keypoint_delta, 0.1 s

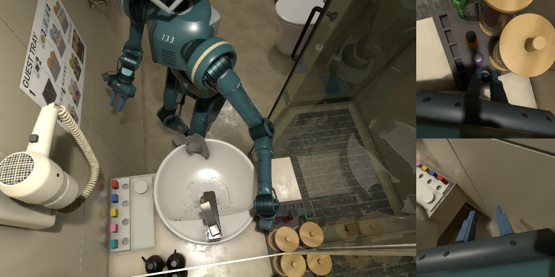R -370 930 580, -42 74 -53, -79 0 62, 35. L 289 1025 117, 35 92 -15, -37 -1 -93, 18. Base. Camera 1912, 3 91 42, 100 -3 0

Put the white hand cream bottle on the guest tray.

R500500500 L500500500502500505498500495 B500500500
